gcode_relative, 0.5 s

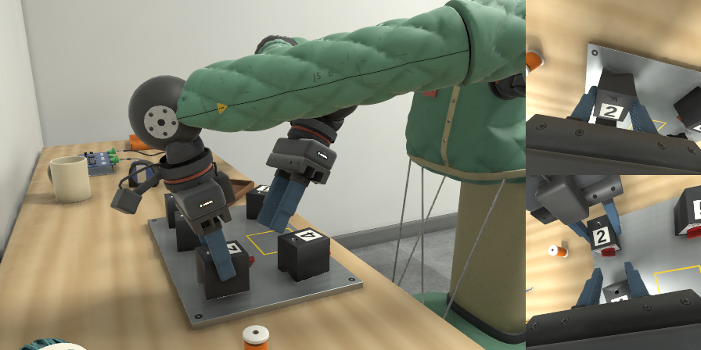R 845 409 897, 52 13 -84, 1 -99 -15, 37. L 931 426 860, -26 0 -97, 1 -100 0, 50. Camera 1074 946 1130, -36 -89 -27, -93 38 -2

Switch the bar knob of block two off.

T1 G91 G1 X-89.4 Y-62.7 Z13.6 A-18.3 B-7.6 C1.7 S25.7
T2 G91 G1 X-1.7 Y-2.9 Z5.6 A0.0 B0.0 C0.0 S39.6
